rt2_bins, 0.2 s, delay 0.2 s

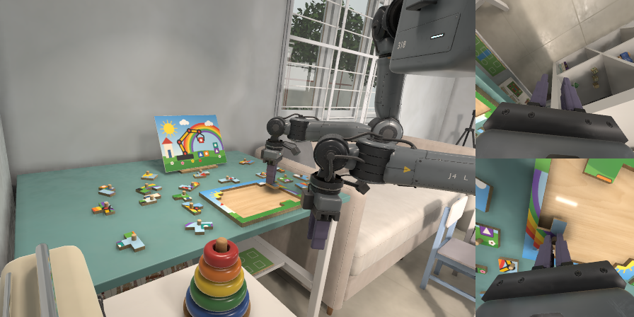R 355 -306 52, 0 0 -100, 40 92 0, 11. L 290 135 73, 0 0 -100, 0 100 0, 28. Base. Camera 482 690 408, 1 -96 -27, -100 -3 8

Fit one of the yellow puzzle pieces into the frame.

0 128 128 128 128 128 128 255 128 128 128 128 128 128 179 128 128 128
